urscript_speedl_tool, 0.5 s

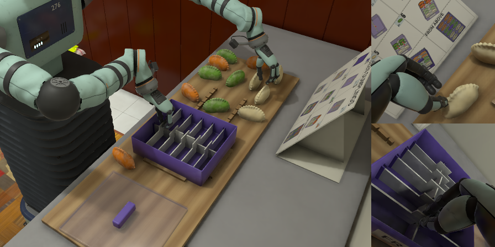R -56 765 821, -2 100 2, 77 3 -64, 0, tips 12 30 105, 18 42 105, 3 44 105. L 269 740 1009, 0 100 0, -76 0 65, 14, tips 13 -26 105, 18 -53 105, 3 -52 106. Base. Camera 842, 1 68 73, 100 -1 0

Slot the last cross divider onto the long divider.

speedl(in_tool([0.000, 0.001, 0.015, 0.03, -0.01, 0.00]), a=5) # right
rq_move(255) # right
set_thumb([-0.002, -0.015, 0.005]) # right
set_index([0.000, 0.003, 0.001]) # right
set_middle([0.000, 0.006, 0.002]) # right
speedl(in_tool([0.000, 0.000, 0.000, 0.00, 0.00, 0.00]), a=5) # left
rq_move(209) # left
set_thumb([0.000, 0.000, 0.000]) # left
set_index([0.000, 0.000, 0.000]) # left
set_middle([0.000, 0.000, 0.000]) # left
set_base([0.000, 0.000, 0.000])
